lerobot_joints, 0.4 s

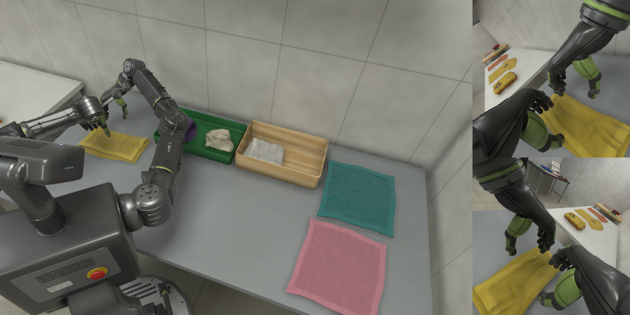R joints 88 30 -68 48 110 -88 -49, 596 -187 128, -15 8 -99, 32 95 2, 57, tips 15 11 124, 21 83 125, 4 83 125, -12 84 122, -28 85 109. L joints 100 -8 -90 71 60 -92 103, 539 -131 128, 7 -14 -99, -92 -38 -1, 57, tips 15 -11 124, 21 -83 125, 4 -83 125, -13 -83 122, -28 -85 109. Torso joints 293. Base. Camera -477 -218 972, 60 -29 -74, -40 -91 3
{"right_j1.pos": 88.3, "right_j2.pos": 30.0, "right_j3.pos": -68.0, "right_j4.pos": 47.9, "right_j5.pos": 110.3, "right_j6.pos": -87.8, "right_j7.pos": -48.8, "right_grip.pos": 60, "right_thumb_x.pos": 15.2, "right_thumb_y.pos": 10.6, "right_thumb_z.pos": 124.0, "right_index_x.pos": 20.8, "right_index_y.pos": 82.7, "right_index_z.pos": 125.2, "right_middle_x.pos": 4.2, "right_middle_y.pos": 82.9, "right_middle_z.pos": 124.8, "right_ring_x.pos": -12.5, "right_ring_y.pos": 83.6, "right_ring_z.pos": 121.8, "right_little_x.pos": -27.8, "right_little_y.pos": 85.3, "right_little_z.pos": 109.5, "left_j1.pos": 99.7, "left_j2.pos": -7.8, "left_j3.pos": -89.6, "left_j4.pos": 71.4, "left_j5.pos": 60.5, "left_j6.pos": -91.7, "left_j7.pos": 103.5, "left_grip.pos": 60, "left_thumb_x.pos": 15.3, "left_thumb_y.pos": -10.8, "left_thumb_z.pos": 124.4, "left_index_x.pos": 20.6, "left_index_y.pos": -83.1, "left_index_z.pos": 125.0, "left_middle_x.pos": 4.1, "left_middle_y.pos": -83.2, "left_middle_z.pos": 124.9, "left_ring_x.pos": -12.7, "left_ring_y.pos": -83.4, "left_ring_z.pos": 121.8, "left_little_x.pos": -27.9, "left_little_y.pos": -85.3, "left_little_z.pos": 108.9, "t1.pos": 292.9, "forward.pos": 0.0, "left.pos": 0.0, "turn_left.pos": 0.0}

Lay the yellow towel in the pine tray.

{"right_j1.pos": 82.3, "right_j2.pos": 29.8, "right_j3.pos": -67.3, "right_j4.pos": 49.1, "right_j5.pos": 108.6, "right_j6.pos": -83.4, "right_j7.pos": -51.4, "right_grip.pos": 59, "right_thumb_x.pos": 15.3, "right_thumb_y.pos": 10.7, "right_thumb_z.pos": 124.0, "right_index_x.pos": 20.8, "right_index_y.pos": 82.8, "right_index_z.pos": 125.2, "right_middle_x.pos": 4.3, "right_middle_y.pos": 83.0, "right_middle_z.pos": 124.8, "right_ring_x.pos": -12.4, "right_ring_y.pos": 83.7, "right_ring_z.pos": 121.8, "right_little_x.pos": -28.0, "right_little_y.pos": 85.1, "right_little_z.pos": 109.1, "left_j1.pos": 94.0, "left_j2.pos": -6.8, "left_j3.pos": -92.9, "left_j4.pos": 73.4, "left_j5.pos": 55.9, "left_j6.pos": -89.1, "left_j7.pos": 107.0, "left_grip.pos": 60, "left_thumb_x.pos": 15.4, "left_thumb_y.pos": -10.9, "left_thumb_z.pos": 124.4, "left_index_x.pos": 20.6, "left_index_y.pos": -83.3, "left_index_z.pos": 125.0, "left_middle_x.pos": 4.1, "left_middle_y.pos": -83.4, "left_middle_z.pos": 124.9, "left_ring_x.pos": -12.8, "left_ring_y.pos": -83.1, "left_ring_z.pos": 121.8, "left_little_x.pos": -27.9, "left_little_y.pos": -85.5, "left_little_z.pos": 108.9, "t1.pos": 293.0, "forward.pos": -0.1, "left.pos": -0.1, "turn_left.pos": 0.0}
